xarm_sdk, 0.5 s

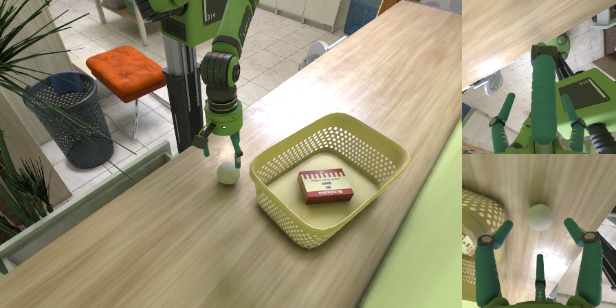R 479 -342 1013, 9 1 -100, -73 -68 -7, 90. L 346 76 1343, 0 0 -100, 0 -100 0, 102. Camera 807 -702 1533, -45 51 -73, 74 67 2
right.set_servo_cartesian([479.2, -342.4, 1012.8, -175.9, -3.0, -47.5])
right.set_gripper_position(753)
left.set_servo_cartesian([345.8, 75.8, 1342.9, -180.0, -0.1, -0.1])
left.set_gripper_position(850)

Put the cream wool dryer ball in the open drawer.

right.set_servo_cartesian([479.0, -343.0, 995.1, -176.3, -3.0, -47.9])
left.set_servo_cartesian([345.4, 76.1, 1342.8, -180.0, -0.1, -0.1])
